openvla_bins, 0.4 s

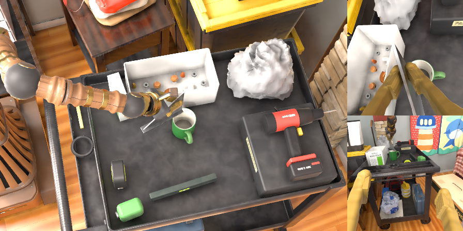R -769 177 1476, 99 -8 14, 9 99 -7, 100. L 7 -43 1596, 58 -7 81, 52 80 -31, 3. Camera 2438, 4 -39 -92

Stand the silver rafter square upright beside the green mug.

128 128 128 128 128 128 255 165 127 130 125 149 178 0
